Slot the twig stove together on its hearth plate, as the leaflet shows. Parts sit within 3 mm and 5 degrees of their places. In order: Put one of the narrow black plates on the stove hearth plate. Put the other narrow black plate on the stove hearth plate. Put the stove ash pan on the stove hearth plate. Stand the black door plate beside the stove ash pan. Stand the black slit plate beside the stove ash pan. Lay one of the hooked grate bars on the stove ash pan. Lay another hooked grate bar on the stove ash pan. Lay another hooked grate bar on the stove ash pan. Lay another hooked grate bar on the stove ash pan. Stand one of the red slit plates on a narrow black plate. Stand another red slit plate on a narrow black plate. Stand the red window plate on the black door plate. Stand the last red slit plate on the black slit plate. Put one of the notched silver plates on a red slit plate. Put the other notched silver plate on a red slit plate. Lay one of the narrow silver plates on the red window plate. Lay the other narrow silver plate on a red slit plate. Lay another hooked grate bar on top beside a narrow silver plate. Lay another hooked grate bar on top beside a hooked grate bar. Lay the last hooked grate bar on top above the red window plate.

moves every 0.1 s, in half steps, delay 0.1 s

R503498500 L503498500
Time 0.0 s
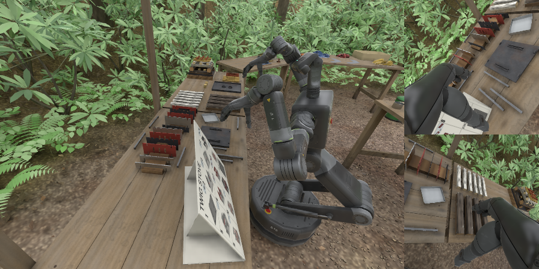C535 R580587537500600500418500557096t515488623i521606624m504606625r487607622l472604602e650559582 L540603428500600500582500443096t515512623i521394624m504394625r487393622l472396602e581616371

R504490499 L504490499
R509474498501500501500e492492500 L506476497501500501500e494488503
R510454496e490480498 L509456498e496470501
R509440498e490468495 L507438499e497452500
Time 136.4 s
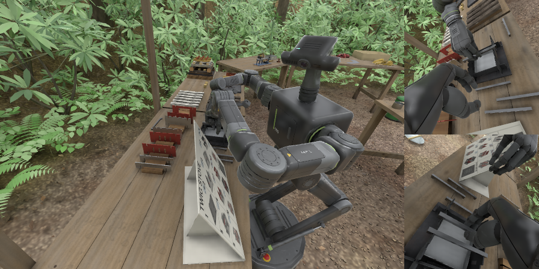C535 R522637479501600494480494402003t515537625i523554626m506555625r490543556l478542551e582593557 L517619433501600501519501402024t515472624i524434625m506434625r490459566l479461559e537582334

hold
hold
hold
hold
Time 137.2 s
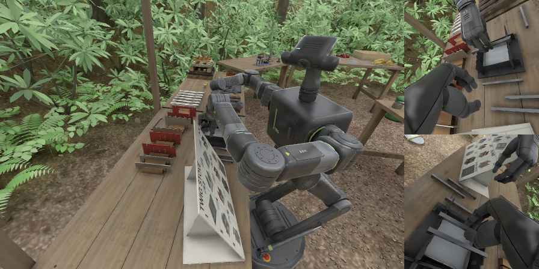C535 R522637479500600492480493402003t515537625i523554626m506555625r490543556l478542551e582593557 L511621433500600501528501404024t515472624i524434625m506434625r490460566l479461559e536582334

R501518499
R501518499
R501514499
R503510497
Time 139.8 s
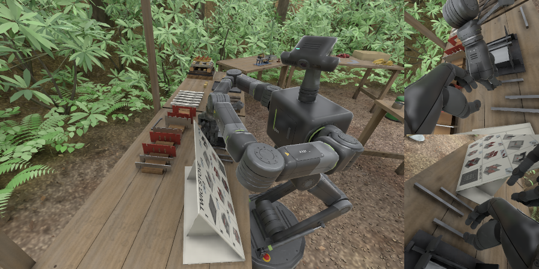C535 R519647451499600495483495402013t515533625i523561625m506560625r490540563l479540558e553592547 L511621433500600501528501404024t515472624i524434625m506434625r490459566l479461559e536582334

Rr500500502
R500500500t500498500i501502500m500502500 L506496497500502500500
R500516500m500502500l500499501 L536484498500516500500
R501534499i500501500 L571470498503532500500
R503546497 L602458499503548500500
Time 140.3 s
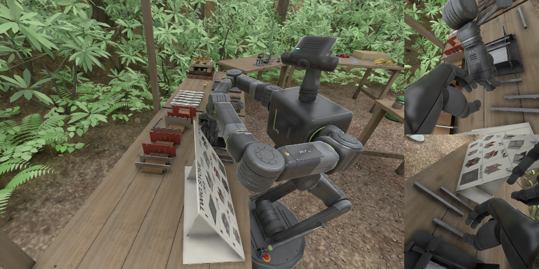C535 R519648451499600495483495402016t515531625i524563625m506562625r490540566l479539559e553592547 L513621433500600501525501403024t515472624i524434625m506434625r490459566l479461559e536582334

R501546499 L615456499504554499500e503498494
R501534499 L602466499504550499500
R501522499 L579478498504540499500
R503512500 L547492498501522499500
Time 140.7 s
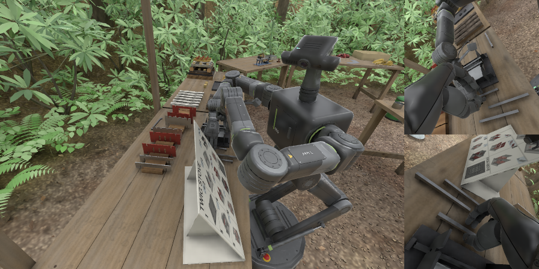C535 R519657451499600495483495402017t515531625i523563625m506563626r490540566l478539560e552594547 L533613434500600503493503400024t515472624i524434625m506434625r490459566l479461559e537582333

hold
R501498499 L504498499500502500500
hold
hold
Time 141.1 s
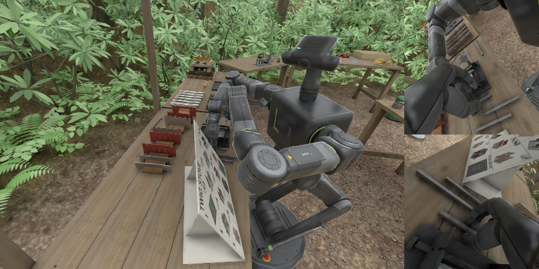C535 R519659451499600495483495402016t515531624i523563625m506563626r490540566l478539560e552595546 L538612434501600504483504401024t515472624i524434625m506434625r490459566l479461559e537583333

hold
Rt500505500i500496500m500495500
hold
Rt500506500i500495500m500494500
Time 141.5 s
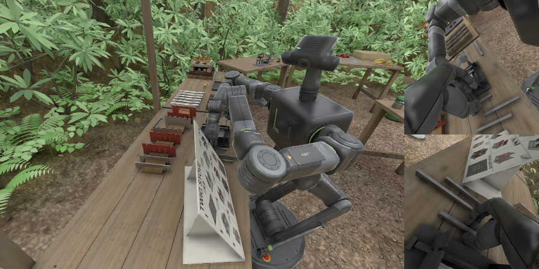C535 R519658451499600495483495402011t515534625i523560625m506559626r490540566l478539560e551595546 L538612434501600504483504402024t515472624i524434625m506434625r490459566l479461559e537583333

Rt500505500i500495500m500494500
Rt500505500i500495500m500494500
Rt500501499i500495500m500499499
R501500499t500506498i500498499m500497498
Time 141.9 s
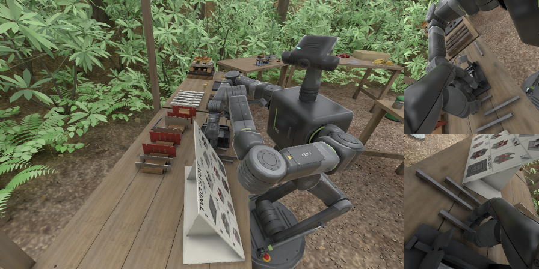C535 R519658451499600495483495402005t515535625i524556626m506555626r490540566l478539560e551595546 L538612434501600504483504402024t515472624i524434625m506434625r490460566l479461559e537583333

Rt501513496i499496498m500495497r500500498l501501498
Rt502519493i498494497m499492496r500500497
Rt502519493i498493497m499491496l501500497
Ri498492497r500500497l501500497
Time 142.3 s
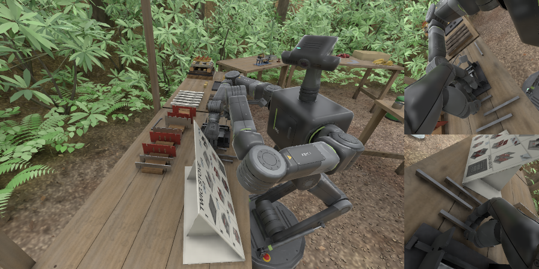C535 R519659451499600495483495402003t515538624i523556625m506555625r490540564l479540558e551595546 L538612434501600504483504402024t515472624i524434625m506434625r490460566l479461559e537583333

Rr500500497
R501492499l500500498
R501478499t501517494r500500497l500500498
R501458499
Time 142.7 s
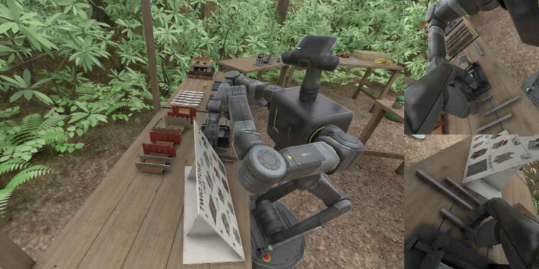C535 R519658451499600495483495402003t516538624i523556625m506555626r491540561l479539555e551595546 L538612434501600504483504402024t515472624i524434625m506434625r490459566l479461559e537583333

R503436497r500501497l500501498
R503438497
R503460497
R503486500r499501498l500501498
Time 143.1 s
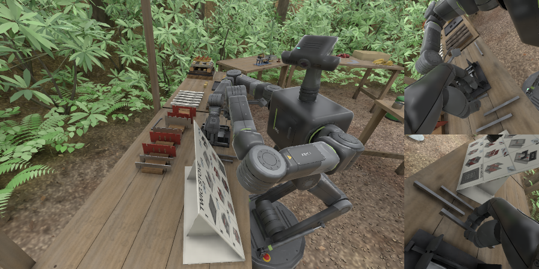C535 R519648451499600495483495402003t515538624i523556625m506555626r491541558l479540553e553592547 L538612434501600504483504402024t515472624i524434625m506434625r490460566l479461559e537583333

hold
hold
R503464506i499491497r500502499l500501499
R505430520500498500500
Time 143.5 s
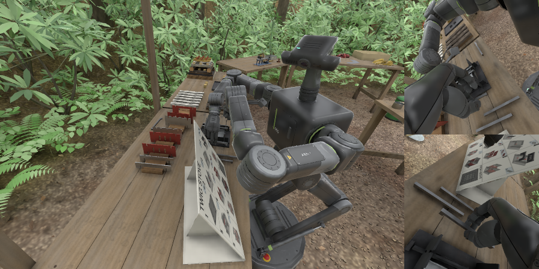C535 R519647451499600495483495402003t515538624i523556625m506555626r490542556l478541551e553592547 L538612434501600504483504402024t515472624i524434625m506434625r490459566l479461559e537583333

R509410554501496501500
R514416587
R520440617501496501500
R520466630500494500500
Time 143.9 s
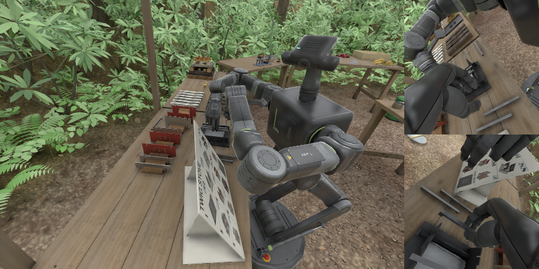C535 R521631466498600496485495401003t515537624i524556626m506555626r490543555l478542551e568591554 L538612434501600504483504402024t515472624i524434625m506434625r490459566l479461559e537583333

R520496636500494500500e619522527
R518516624500494500500e603524515
R514536590501496501500e577520508
R510544553501496501500e545510502
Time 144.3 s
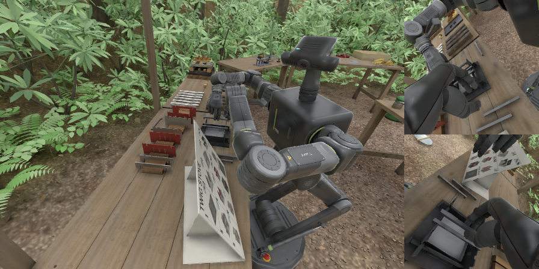C535 R524632487498600495488495401003t515537624i524556626m506555626r490543555l478542551e585594557 L538612434501600504483504402024t515472624i524434625m506434625r490460566l479461559e536583333

R505534523
hold
hold
hold
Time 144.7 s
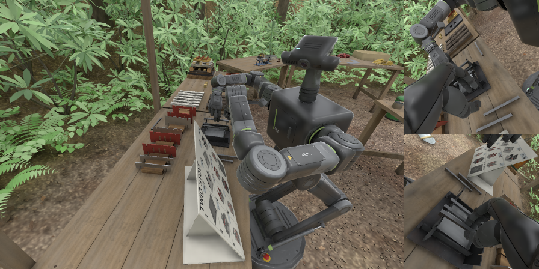C535 R525637492497600495489495401003t515537624i524556626m506555626r490543555l478542551e591595557 L538612434501600504483504402024t515472624i524434625m506434625r490460566l479461559e537583333

R500502497500504497500
R500506497499506496500
R500512497
R501516499
R501516499500502500500
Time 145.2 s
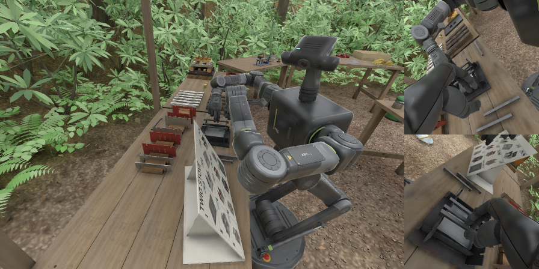C535 R524639492499600495487494401003t515537624i524556626m506555626r490543555l478542551e591595557 L538612434501600504483504402024t515472624i524434625m506434625r490460566l479461559e537583333

R501514499
R501508499
hold
hold
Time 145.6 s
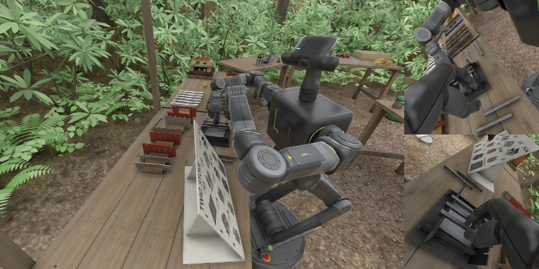C535 R524642492499600494486494401003t515537625i524555625m506555626r490543555l478542551e591595557 L538612434501600504483504402024t515472624i524434625m506434625r490459566l479461559e537583333

R500504497t501509497i499496498m500496498
R500506497t501500500i500501500m500499500
Rt500499500m500501500
R501506499t500499500i500502500m500503500
